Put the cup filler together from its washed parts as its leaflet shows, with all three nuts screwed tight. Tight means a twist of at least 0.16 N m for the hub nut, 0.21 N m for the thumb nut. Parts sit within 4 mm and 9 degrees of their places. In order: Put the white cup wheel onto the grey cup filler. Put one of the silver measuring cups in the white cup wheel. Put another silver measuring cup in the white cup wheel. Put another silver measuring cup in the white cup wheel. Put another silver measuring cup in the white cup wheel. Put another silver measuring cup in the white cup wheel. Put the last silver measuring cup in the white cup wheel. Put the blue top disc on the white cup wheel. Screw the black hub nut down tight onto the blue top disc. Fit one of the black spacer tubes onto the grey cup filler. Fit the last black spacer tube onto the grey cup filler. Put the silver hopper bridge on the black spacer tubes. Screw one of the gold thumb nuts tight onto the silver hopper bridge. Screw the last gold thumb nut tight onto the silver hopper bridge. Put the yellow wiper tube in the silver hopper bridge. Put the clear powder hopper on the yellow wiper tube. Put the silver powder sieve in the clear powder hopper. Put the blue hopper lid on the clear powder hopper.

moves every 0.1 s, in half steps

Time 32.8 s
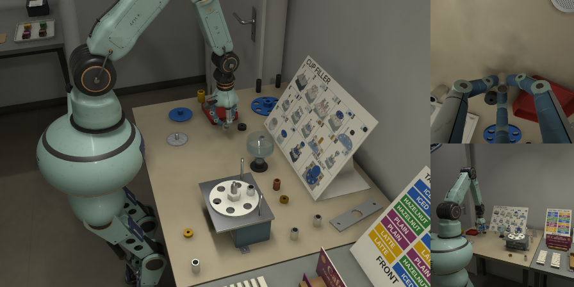C538 R507717555500600500474500597016t500485646i514508646m486508646e475575541

R481456419500522500500
R478456408500526500500
R476456405500528500500
R478456404498526501500
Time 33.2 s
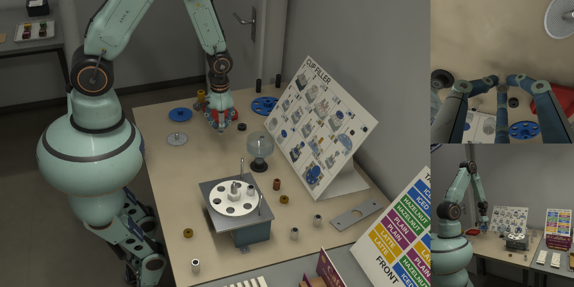C538 R503708536501600501493499600016t500485646i514508646m486508646e467565529

R476454402498526501500
R479454403498528501500
R485454401498528501500
R495454401498526501500
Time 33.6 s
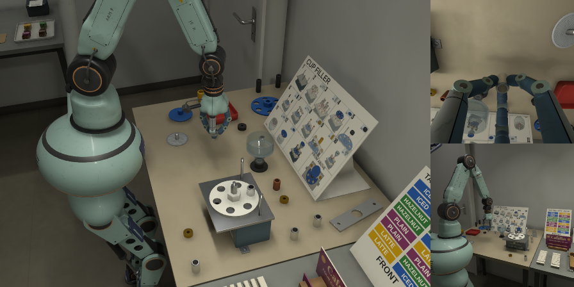C538 R499697515500600501513499599016t500485646i514508646m486508646e457558518

R508454402498526501500
R521452403498528501500
R529454405497528502500
R535454406497526502500
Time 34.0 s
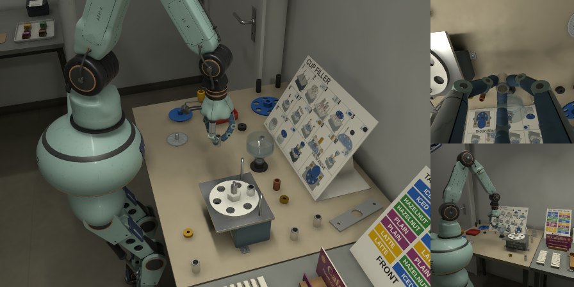C538 R502687494500600501533499594016t500485646i514508646m486508646e451556511

R536454407498526501500
R535454406497528499500
R535458406497526499500
R534468409498526501500
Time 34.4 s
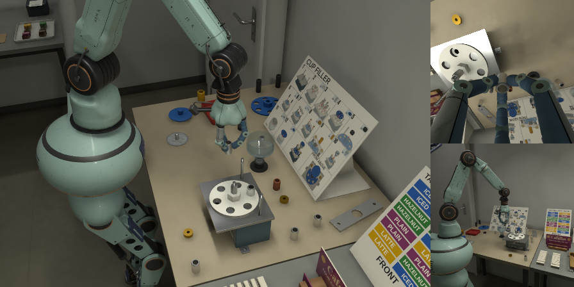C538 R510677473500600500552500586016t500485646i514508646m486508646e452557504

R530506424498526501500
R521546442497524499500
R513566469499522498500i485489490
R503566491499518498500
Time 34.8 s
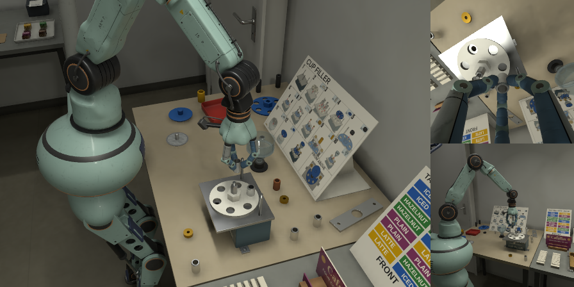C538 R515684461499600500566500575016t500485646i514508646m486508646e460563496

R500554500497510499500
R498538501498504501500
R498522501500502500500
hold
